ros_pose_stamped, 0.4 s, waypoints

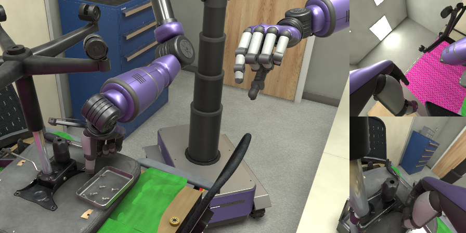R 538 -653 745, 1 -18 -98, -95 29 -6, 0, tips 29 63 196, 33 102 198, 8 76 130, -17 70 116, -37 68 104. L 776 -211 1128, 55 -50 -67, -27 65 -71, 45, tips 27 -33 218, 27 -131 220, 11 -76 130, -17 -70 116, -37 -68 104. Camera 1647 -705 1605, -81 26 -52, 29 96 2
right_pose: {position: {x: 0.5380, y: -0.6528, z: 0.7453}, orientation: {x: 0.590, y: -0.802, z: 0.076, w: 0.052}}
right_gripper: {position: 0.0001}
right_thumb: {thumb_x: 0.0293, thumb_y: 0.0627, thumb_z: 0.1958}
right_index: {index_x: 0.0331, index_y: 0.1019, index_z: 0.1983}
right_middle: {middle_x: 0.0085, middle_y: 0.0762, middle_z: 0.1298}
right_ring: {ring_x: -0.0174, ring_y: 0.0699, ring_z: 0.1158}
right_little: {little_x: -0.0370, little_y: 0.0683, little_z: 0.1041}
left_pose: {position: {x: 0.7756, y: -0.2109, z: 1.1278}, orientation: {x: -0.242, y: 0.880, z: -0.344, w: 0.219}}
left_gripper: {position: 0.0447}
left_thumb: {thumb_x: 0.0266, thumb_y: -0.0328, thumb_z: 0.2179}
left_index: {index_x: 0.0267, index_y: -0.1315, index_z: 0.2197}
left_middle: {middle_x: 0.0106, middle_y: -0.0759, middle_z: 0.1297}
left_ring: {ring_x: -0.0174, ring_y: -0.0704, ring_z: 0.1157}
left_little: {little_x: -0.0370, little_y: -0.0678, little_z: 0.1043}

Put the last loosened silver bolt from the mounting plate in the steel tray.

right_pose: {position: {x: 0.5162, y: -0.6465, z: 0.7437}, orientation: {x: 0.607, y: -0.790, z: 0.071, w: 0.055}}
right_gripper: {position: 0.0002}
right_thumb: {thumb_x: 0.0294, thumb_y: 0.0628, thumb_z: 0.1958}
right_index: {index_x: 0.0330, index_y: 0.1016, index_z: 0.1981}
right_middle: {middle_x: 0.0088, middle_y: 0.0764, middle_z: 0.1301}
right_ring: {ring_x: -0.0180, ring_y: 0.0699, ring_z: 0.1157}
right_little: {little_x: -0.0364, little_y: 0.0681, little_z: 0.1038}
left_pose: {position: {x: 0.7759, y: -0.2111, z: 1.1276}, orientation: {x: -0.242, y: 0.880, z: -0.344, w: 0.219}}
left_thumb: {thumb_x: 0.0266, thumb_y: -0.0327, thumb_z: 0.2178}
left_index: {index_x: 0.0265, index_y: -0.1311, index_z: 0.2196}
left_middle: {middle_x: 0.0106, middle_y: -0.0759, middle_z: 0.1293}
left_ring: {ring_x: -0.0176, ring_y: -0.0712, ring_z: 0.1153}
left_little: {little_x: -0.0367, little_y: -0.0683, little_z: 0.1039}
